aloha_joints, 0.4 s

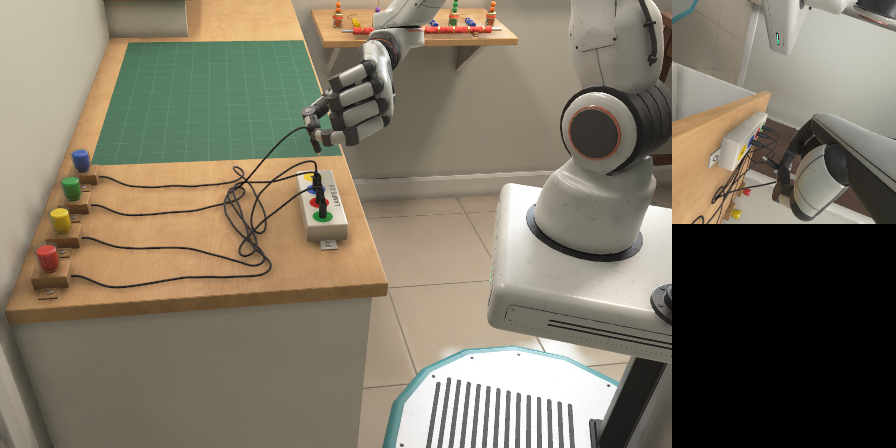R joints 35 20 125 -79 -116 -7, 495 14 112, 71 64 -30, -66 75 5, 0, tips 25 56 155, 27 75 156, 9 64 89, -15 61 79, -32 59 72. Torso joints 408. Base. Camera 252 866 562, 18 -80 -57, -97 -25 4
[0.618, 0.341, 2.180, -1.384, -2.019, -0.115, 0.00, 0.025, 0.056, 0.155, 0.027, 0.075, 0.156, 0.009, 0.064, 0.089, -0.015, 0.061, 0.079, -0.032, 0.059, 0.072, 0.408, 0.000, 0.000, 0.000]

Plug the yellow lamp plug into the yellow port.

[0.641, 0.408, 2.176, -1.353, -2.082, -0.209, 0.00, 0.026, 0.065, 0.151, 0.028, 0.068, 0.152, 0.009, 0.064, 0.090, -0.015, 0.061, 0.079, -0.031, 0.059, 0.073, 0.408, 0.000, 0.000, 0.000]
